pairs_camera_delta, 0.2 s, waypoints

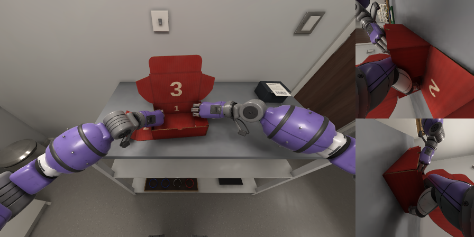R 109 -27 562, -17 -5 98, -98 -5 -17, 28, tips 16 29 124, 21 74 125, 4 70 125, -12 69 122. L -108 -8 575, -15 -21 97, -99 1 -15, 0, tips 15 -40 124, 22 -53 125, 3 -51 124, -12 -49 120. Base. Head 0 48. Camera 443, 0 -67 -74

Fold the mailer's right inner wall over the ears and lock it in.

R: position x=+2 y=+8 z=+11 rotation rx=+2.2 ry=+5.4 rz=-5.0 grip=-19 thumb thumb_x=+0 thumb_y=+5 thumb_z=-1 index index_x=+0 index_y=-6 index_z=-1 middle middle_x=+0 middle_y=-3 middle_z=+0 ring ring_x=+0 ring_y=-3 ring_z=+0 | L: position x=-3 y=+14 z=+8 rotation rx=+5.3 ry=-0.8 rz=+0.7 thumb thumb_x=+5 thumb_y=-36 thumb_z=-20 index index_x=-3 index_y=+21 index_z=-11 middle middle_x=+1 middle_y=+7 middle_z=-4 ring ring_x=+0 ring_y=+1 ring_z=+0 | base forward=+0 left=+0 turn_left=+0.0
